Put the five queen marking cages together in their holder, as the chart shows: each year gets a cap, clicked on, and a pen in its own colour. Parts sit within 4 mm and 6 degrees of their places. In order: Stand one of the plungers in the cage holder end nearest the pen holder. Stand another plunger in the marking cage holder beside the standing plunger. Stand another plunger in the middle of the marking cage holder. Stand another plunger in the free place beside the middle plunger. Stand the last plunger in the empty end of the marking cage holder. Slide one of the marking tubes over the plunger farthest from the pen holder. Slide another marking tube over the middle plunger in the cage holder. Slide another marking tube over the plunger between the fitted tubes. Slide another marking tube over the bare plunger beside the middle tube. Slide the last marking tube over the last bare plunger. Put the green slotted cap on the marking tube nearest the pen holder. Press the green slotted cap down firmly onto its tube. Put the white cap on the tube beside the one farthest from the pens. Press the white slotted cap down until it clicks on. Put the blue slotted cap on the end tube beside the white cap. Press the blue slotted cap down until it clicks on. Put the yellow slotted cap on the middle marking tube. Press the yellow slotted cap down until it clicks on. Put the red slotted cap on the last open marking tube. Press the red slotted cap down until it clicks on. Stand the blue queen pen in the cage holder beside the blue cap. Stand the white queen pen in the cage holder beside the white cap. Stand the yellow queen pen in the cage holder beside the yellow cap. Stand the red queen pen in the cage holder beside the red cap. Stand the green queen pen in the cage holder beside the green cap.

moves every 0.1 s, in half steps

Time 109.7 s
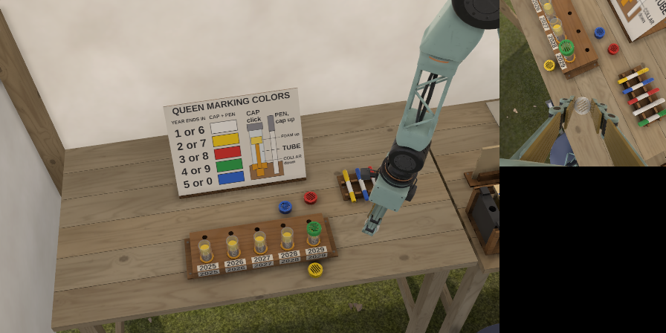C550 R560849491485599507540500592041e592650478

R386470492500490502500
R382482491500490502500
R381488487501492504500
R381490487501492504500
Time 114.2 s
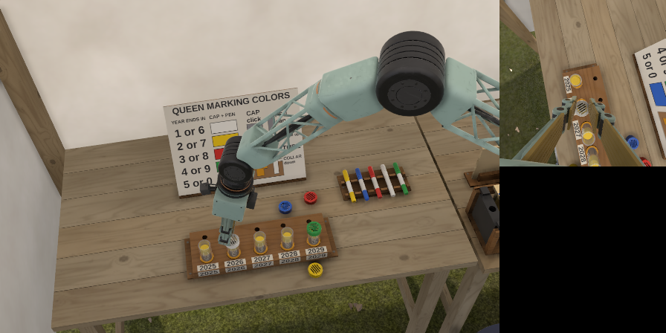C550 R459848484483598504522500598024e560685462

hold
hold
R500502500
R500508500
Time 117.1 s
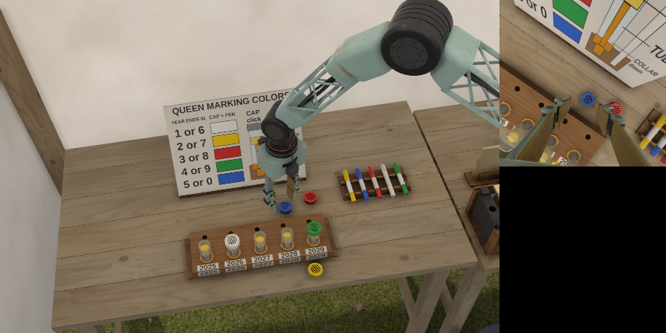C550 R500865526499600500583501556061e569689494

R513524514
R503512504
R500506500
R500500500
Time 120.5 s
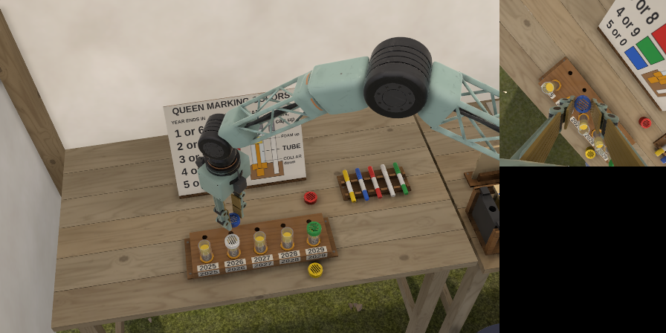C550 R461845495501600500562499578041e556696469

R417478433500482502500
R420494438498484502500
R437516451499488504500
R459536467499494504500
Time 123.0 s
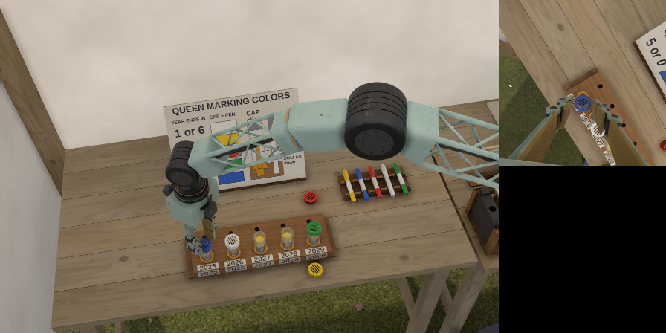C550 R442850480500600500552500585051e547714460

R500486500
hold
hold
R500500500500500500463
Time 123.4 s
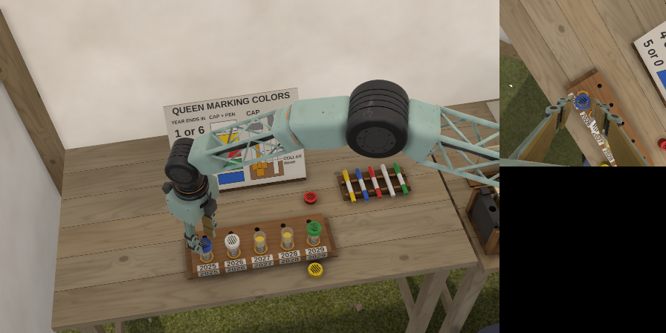C550 R442848480500600500552500585051e547713460

hold
hold
hold
hold
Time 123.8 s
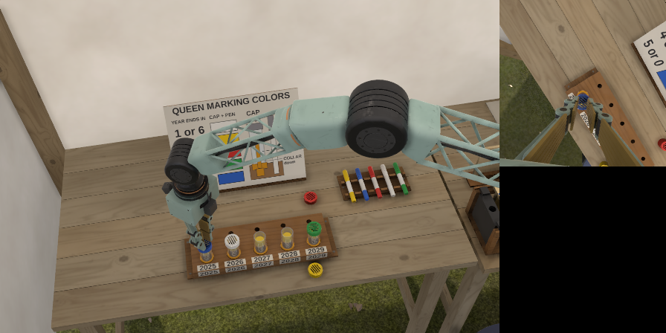C550 R442848480500600500552500585015e547713460

hold
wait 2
R500502500
R500510500
R500516500
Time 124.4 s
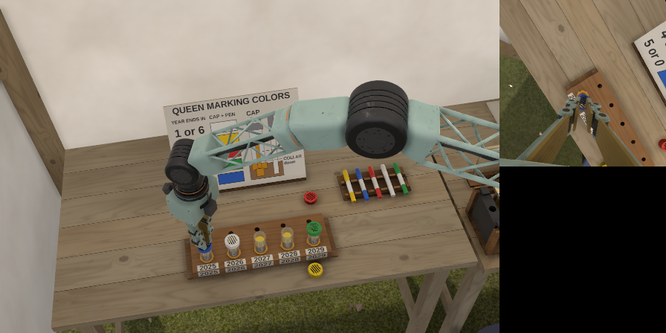C550 R442850480500600500552500585014e547713460

R500518500
R500514500
R500520500
R500522500
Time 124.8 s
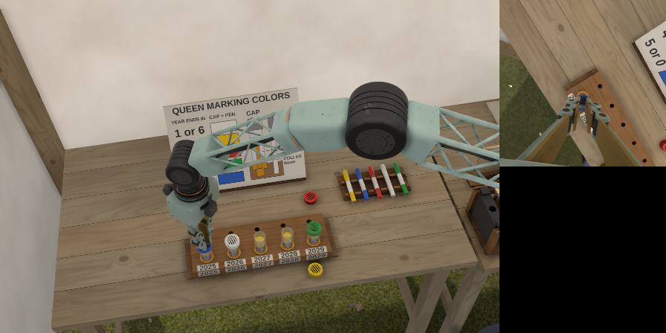C550 R442850480500600500552500585014e547714460

hold
hold
R500506500500500500540
R502490500500500500540
R510468498500500500540
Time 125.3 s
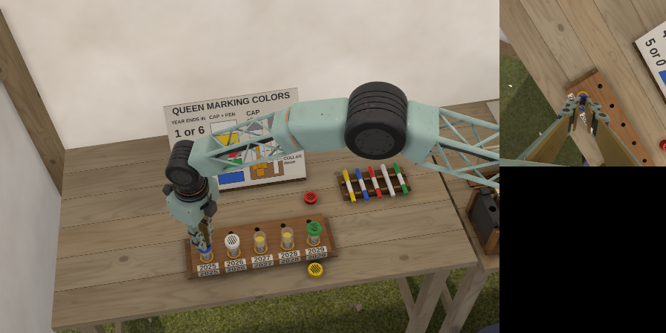C550 R442850480500600500552500585017e547714460

R522448498500504500540
R552454494500512500531
R584476491500522500500
R604494490500530498500
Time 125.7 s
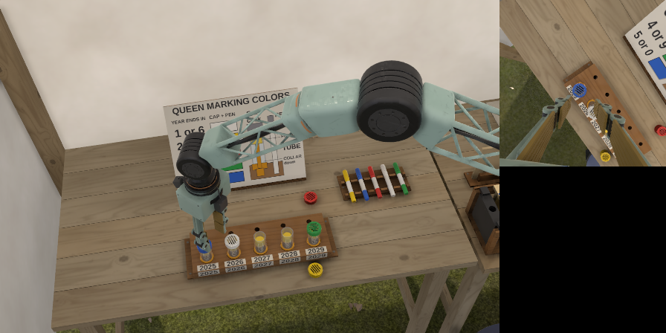C550 R452843479499600500559500581061e553697459

R610502488500534498500
R609512486499534496500
R609516486499534496500
R610514488499534496500
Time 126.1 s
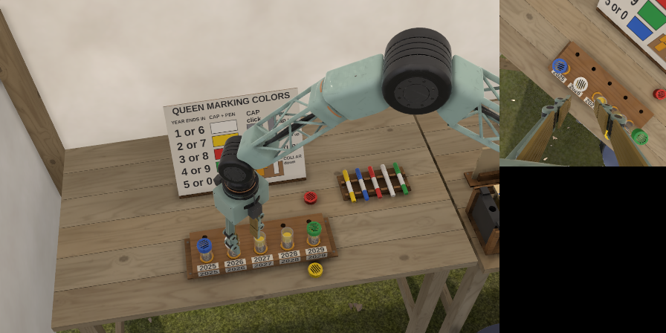C550 R475844476497600501577502564061e562679458

R610516488499534494500
R609518486497536495500
R607520487497536495500
R606526489499534494500
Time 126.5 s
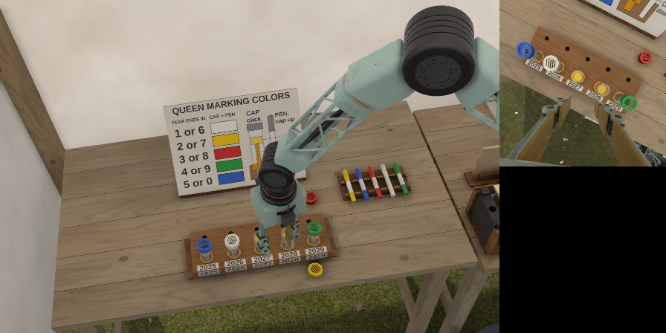C550 R498848474497600500591502542061e569669458

R604534490499534494500
R594550490499534494500
R582562492499532496500
R556570495499522496500
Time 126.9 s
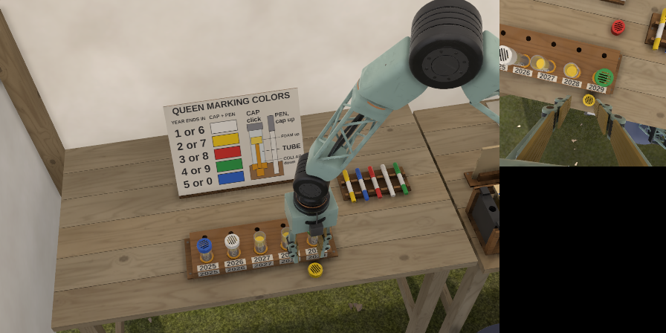C550 R517857471498600500598502519061e571667459

R532566498499512496500
R512548498
R504532497
R500512500
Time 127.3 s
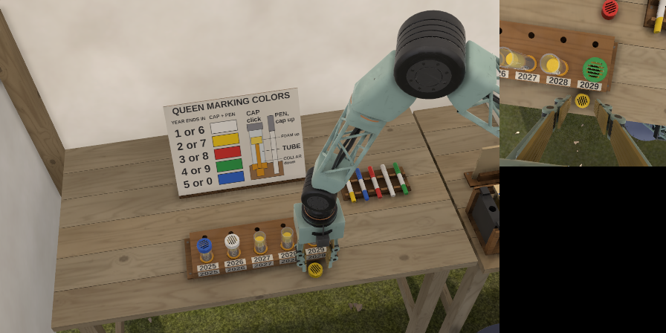C550 R522868471500600500599500514061e566674461

hold
hold
hold
R498510498
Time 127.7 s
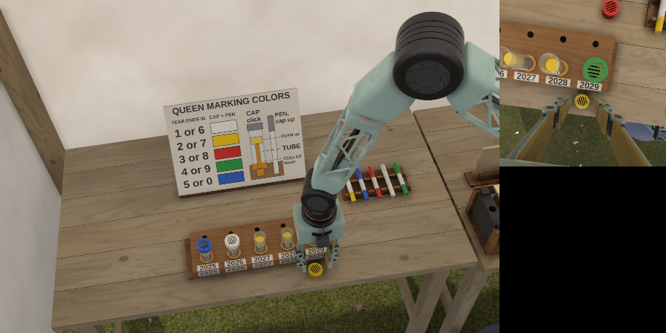C550 R522868471500600500599500514061e566675461

R498520498
R498530498
R498530500
R500524500
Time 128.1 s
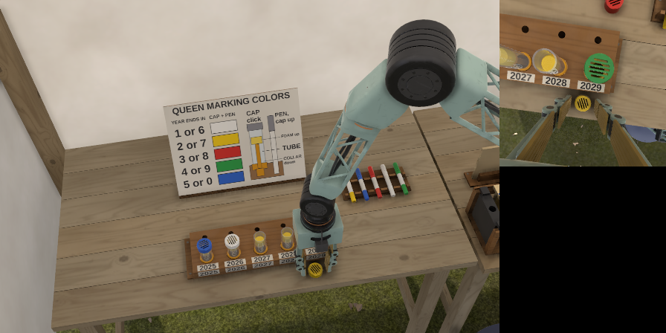C550 R521874471500600500599500514061e563679461

R500516500500500500460
R500508500
hold
hold
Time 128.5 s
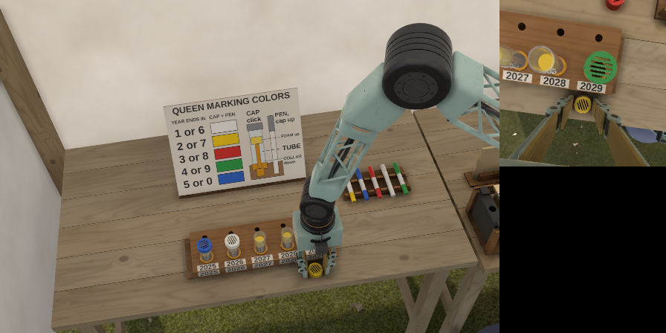C550 R521876471500600500599500514043e562681462

hold
hold
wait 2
R500488500
R498472500
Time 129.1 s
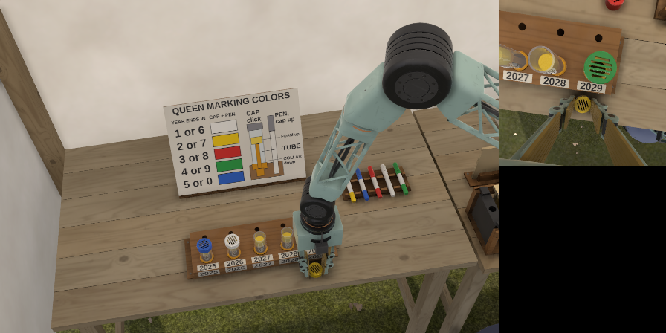C550 R521875471500600500599500514041e562680461

R496442501500492500500
R491422504500484500500
R479408508500476498500
R464408515500472498500
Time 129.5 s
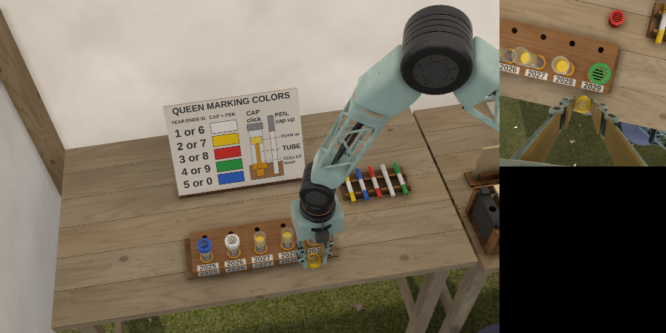C550 R519860472499600500597501524041e569669460

R441420522500468498500
R426434527500468498500
R411456532500468498500
R403472536500468500500
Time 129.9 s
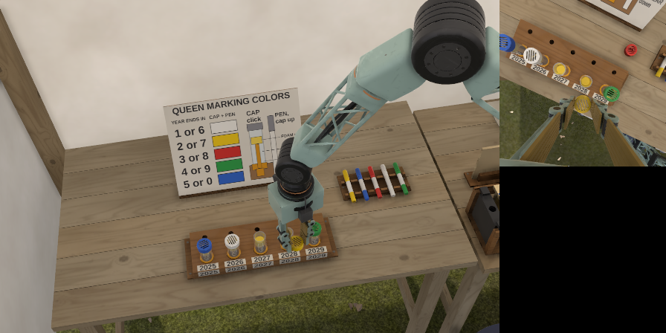C550 R505846477501600500589500546041e572666461

R401488538500468502500
R405498537501470504500
R420508530501478504500
R439518522501486506500
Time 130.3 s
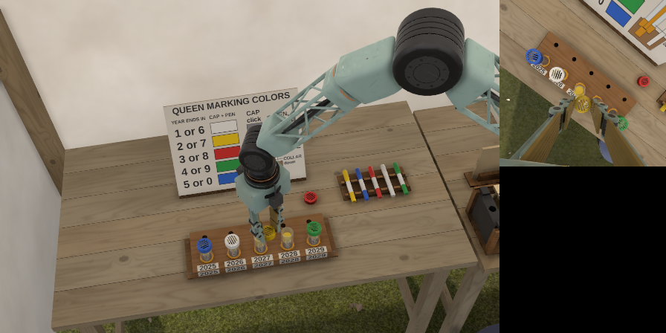C550 R488844484502600499579499562041e566676464

R466524513
R487522507
R498514502
R500506500
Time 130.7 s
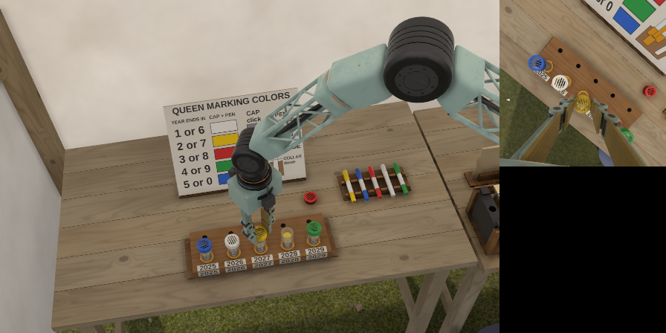C550 R482848486500600500576501565041e563680465

hold
hold
R500508500
R502514500
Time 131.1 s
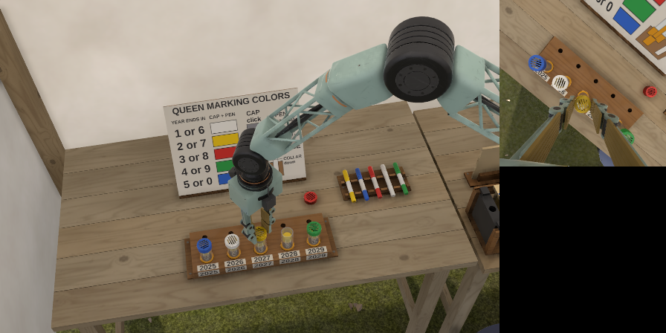C550 R482849486499600500576501565041e563681465

R500520500
R500518500
R500516500
R500512500500500500510
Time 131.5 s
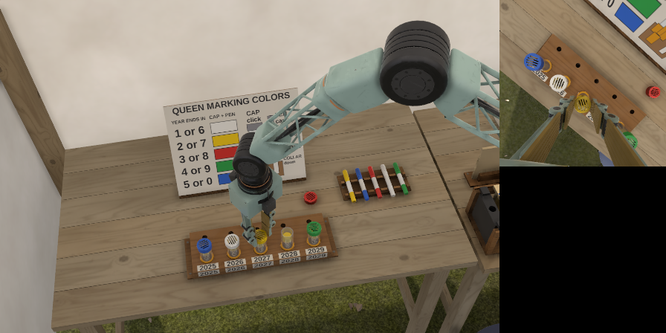C550 R482852486500600500576500565041e562683466

hold
R500502500
hold
R500498500
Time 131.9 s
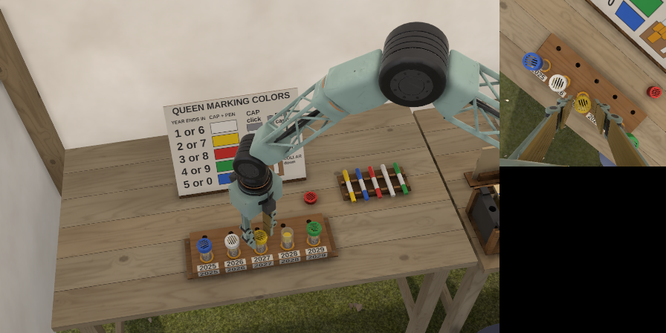C550 R482853486500600500576500565051e562684466

R500482500
R500470500
R500472500
R498486500
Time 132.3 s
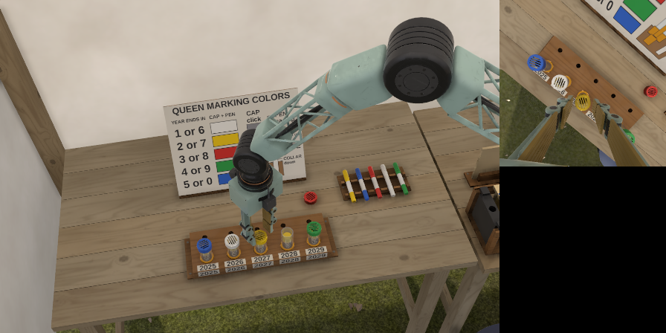C550 R482849486499600500576501565051e563681465

hold
hold
hold
R500500500500500500463
hold
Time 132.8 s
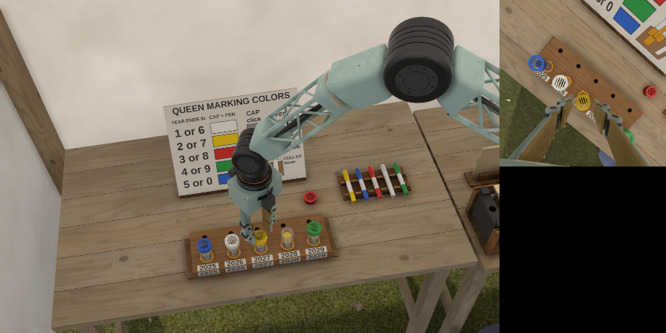C550 R482848486500600500576500565051e563680465

hold
hold
hold
hold
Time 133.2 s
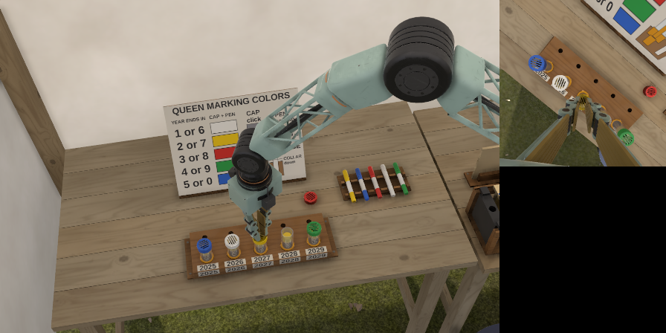C550 R482848486500600500576500565014e563680465

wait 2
R500502500
R500508500
R500514500
R500516500
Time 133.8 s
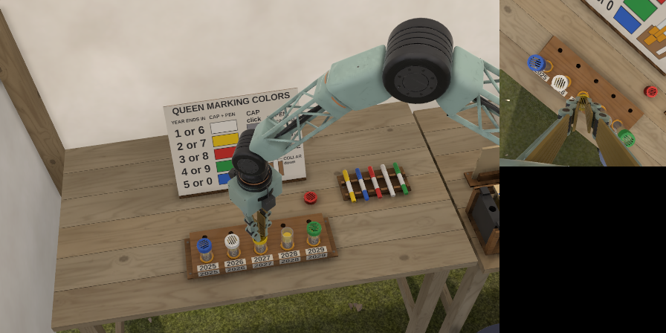C550 R482850486500600500576500565014e563681465

R500516500
R500518500
R500522500
hold
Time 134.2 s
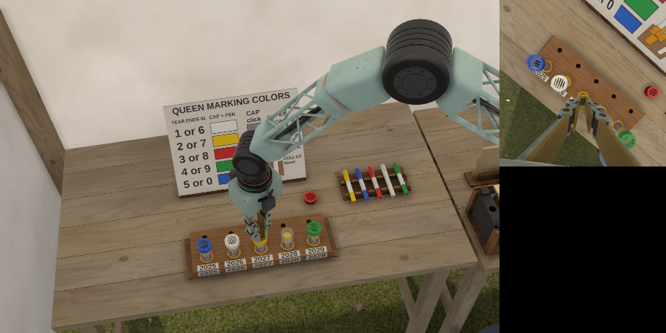C550 R482850486500600500576501565014e562682466

hold
R500506500500500500540
R502492502500500500540
R508476509500500500540
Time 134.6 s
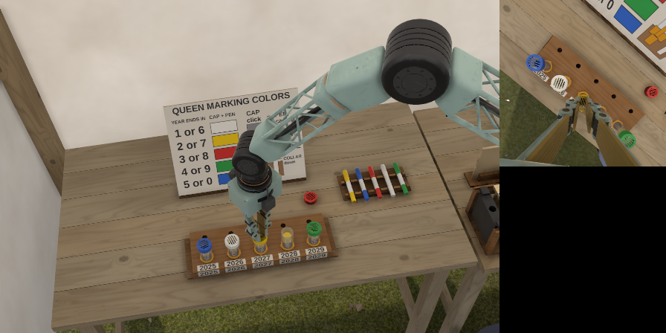C550 R482850486500600500576500565018e563681465

R516466519500498500540
R533480542500496500530
R552506565500496500500
R563524581500494500500
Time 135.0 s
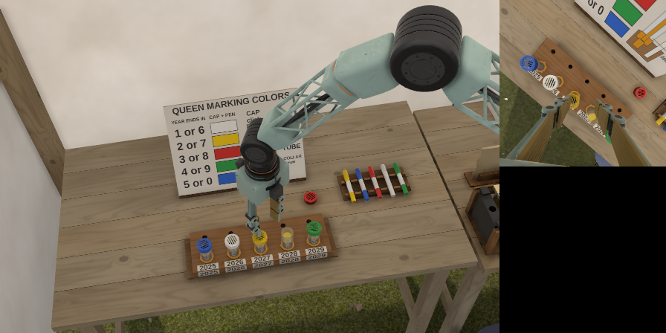C550 R489847494499600500575500567061e567677470

R566530585500492500500
R566534585500492498500
R566538585502492498500
R566538585502492498500
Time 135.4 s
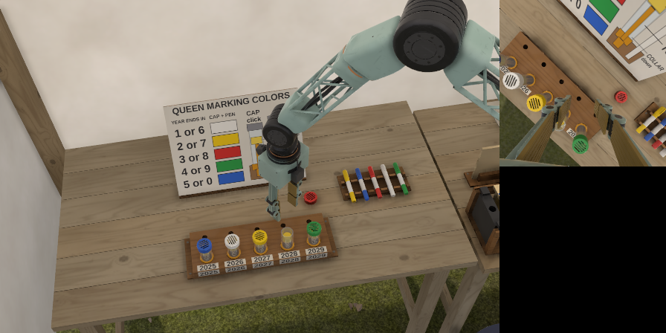C550 R502854512499600499571501571061e572677484

R567538582502492500500
R565540583502494500500
R565540579502494498500
R554538567502494498500
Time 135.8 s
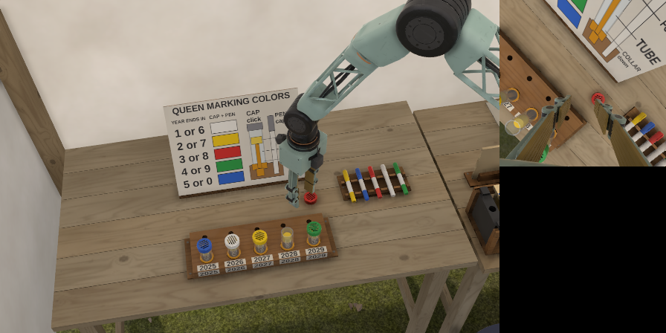C550 R516862528499600499567501574061e576680497

R541534555
R525528532
R511522514
R502514502
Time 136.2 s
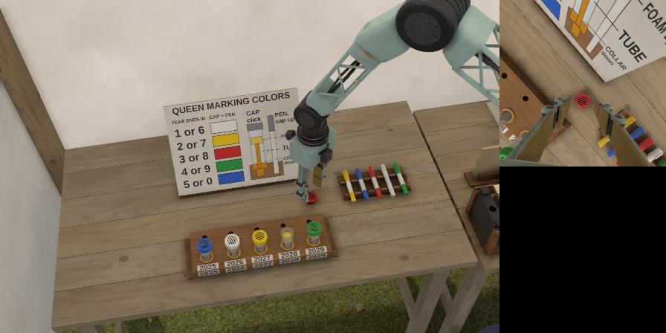C550 R522868536500600499566501575061e577684504

hold
hold
hold
hold
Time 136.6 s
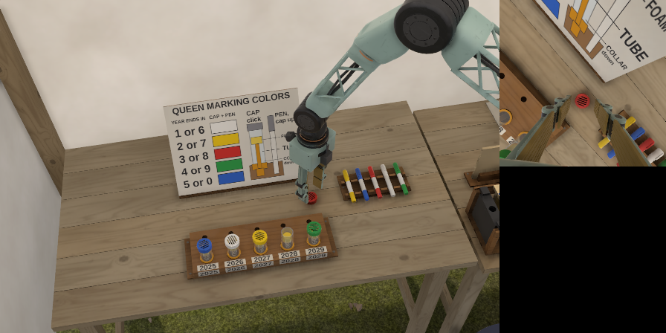C550 R522868536500600500566500575061e577684504

R500508498
R500518498
R498530498
R498532500
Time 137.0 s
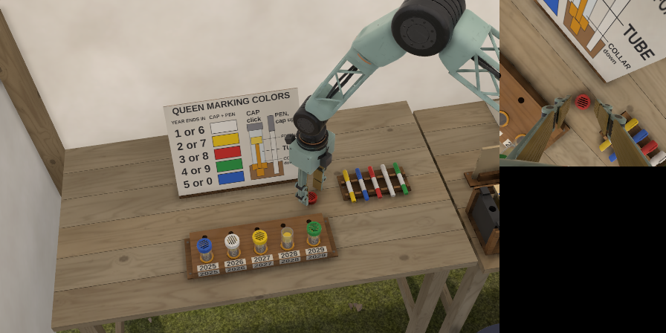C550 R522872536500600500566500575061e576687504

R500526500
R500516500500500502460
R500506500500500502460
R500502500500500500460
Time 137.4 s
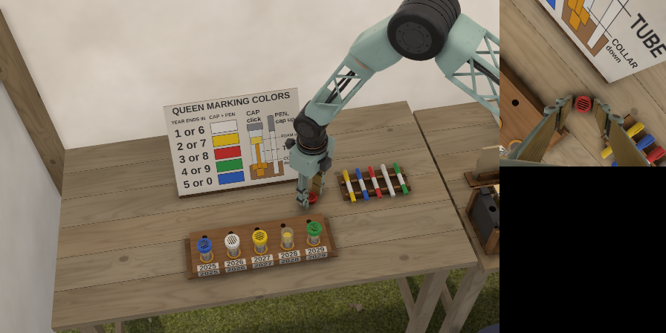C550 R522876536500600500566500575048e574690505

R500502500
hold
hold
hold
hold
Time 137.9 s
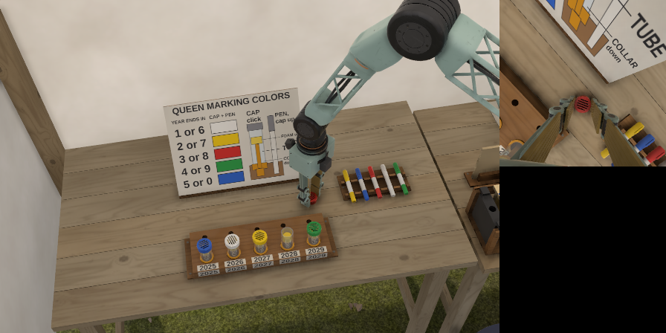C550 R522876536500600500566500575041e574690505

R500488500
R499474496500498500500
R492450479500494500500
R484436458500490500500
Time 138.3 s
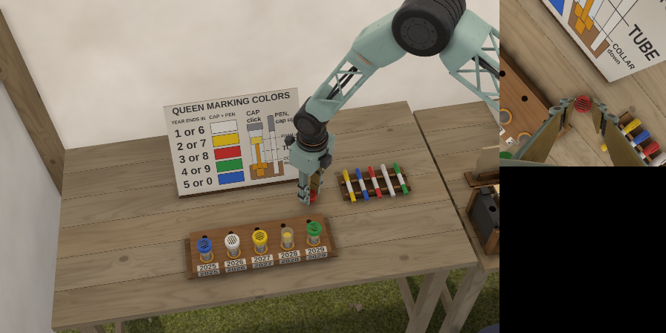C550 R521871534499600500564501577041e576686503

R473432438500486498500
R466438423500482498500
R463448416500480498500
R464452409498480498500
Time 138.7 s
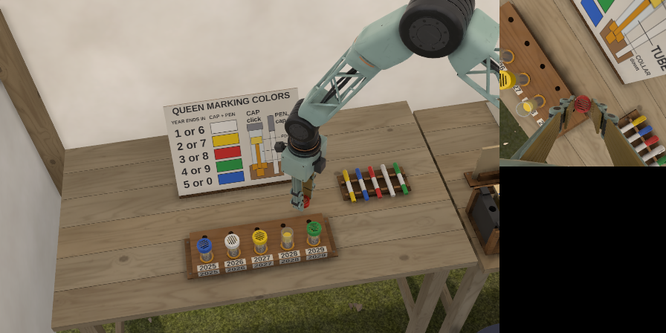C550 R514856517499600501553499585041e576676490

R463452407498482498500
R464458409498482498500
R462462410498480498500
R465468415498482498500
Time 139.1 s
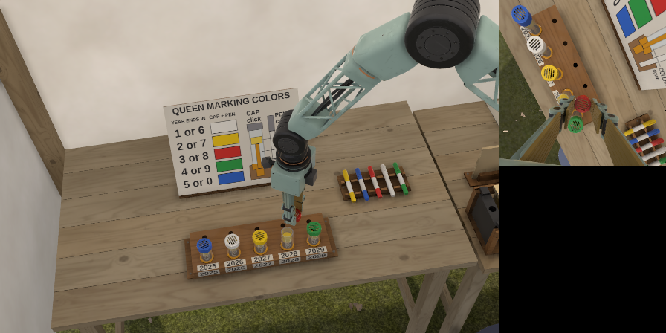C550 R506848499500600501541499591041e574669476

R469482427496488501500
R477496443496492501500
R486510470
R494516489
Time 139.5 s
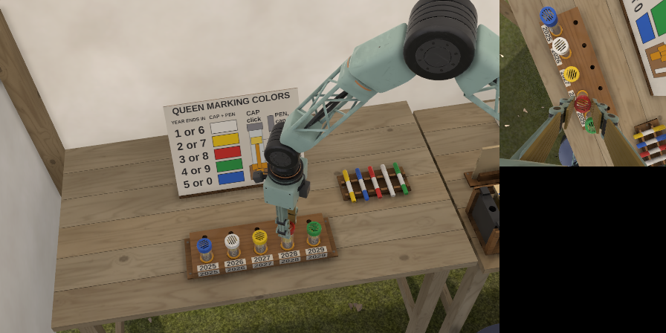C550 R502847489501600500536499593041e572669468

R498512498
R500506500
hold
hold
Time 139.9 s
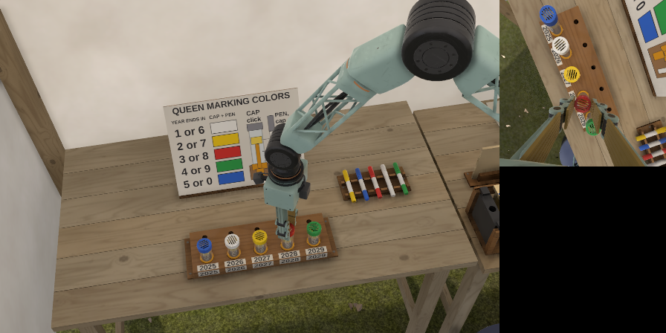C550 R502848489500600500537500593041e571670468

R500506502
R500512502
R500518500
R500518500
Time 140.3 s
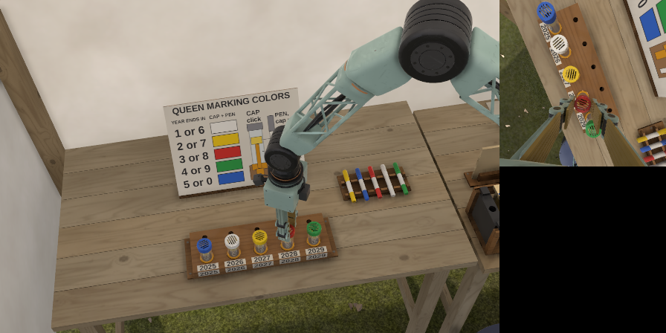C550 R502851489500600499537500593041e570672469

R500514500
R500510500500500502510
hold
R500502500
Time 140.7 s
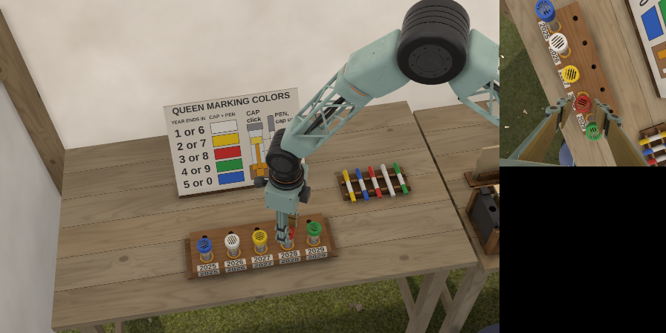C550 R502853489500600500537501593051e569673469

hold
R500498500
R500484500
R500470500
R500474500
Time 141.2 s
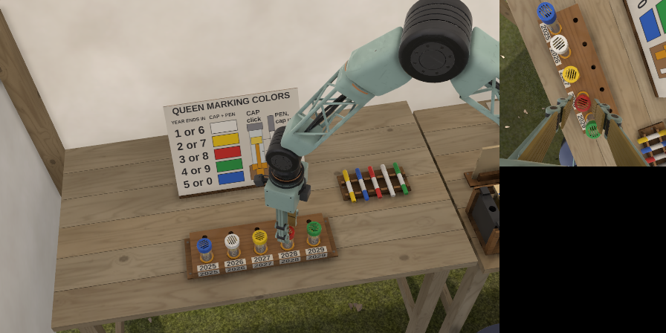C550 R502850489499600500537501593051e571671469

R500488500
R500500500500500498500
R500500500500500498463
hold
